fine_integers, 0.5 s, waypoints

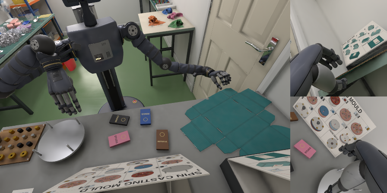R 493 -194 242, 0 0 -100, 100 0 0, 96, tips 15 -12 123, 21 106 124, 4 106 125, -13 107 122, -28 104 102. L 571 603 9, 93 -23 -30, -30 7 -95, 35, tips 15 -22 124, 21 -72 126, 4 -72 125, -12 -72 122, -28 -74 109. Base. Camera 978 -80 634, -65 25 -71, 44 89 -9
49306,-19441,24170,22228,22198,-3,9600,1492,-1201,12307,2112,10562,12425,393,10631,12533,-1256,10666,12164,-2816,10434,10224,57129,60332,933,-12900,16311,-11968,3461,1470,-2202,12422,2101,-7155,12558,410,-7171,12484,-1245,-7211,12164,-2751,-7421,10918,0,0,0

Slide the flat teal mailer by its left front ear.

49324,-19441,24164,22229,22201,-6,9600,1492,-1200,12307,2112,10562,12425,393,10631,12533,-1256,10666,12164,-2816,10434,10224,58137,60096,887,-12922,16346,-11947,2284,1474,-2826,12423,2099,-6227,12564,411,-6607,12488,-1245,-6458,12165,-2760,-6665,10920,1,0,0
